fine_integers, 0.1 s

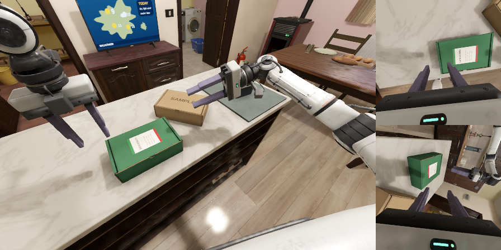R 537 -138 1063, 5 93 -36, -12 36 93, 60. L 454 184 1041, 0 -1 -100, 31 -95 1, 58. Base. Head -14 46. Camera 148 -19 1344, 68 -17 -72, -25 -97 0
53724,-13842,106278,-1061,24972,17162,5961,45414,18418,104067,30935,4946,36,5814,0,0,0,-2478,7994

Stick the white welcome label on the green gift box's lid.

53748,-13869,106243,-1055,24978,17154,5961,45311,18880,104249,31000,4975,-26,5960,-2,-4,-2,-2450,7993
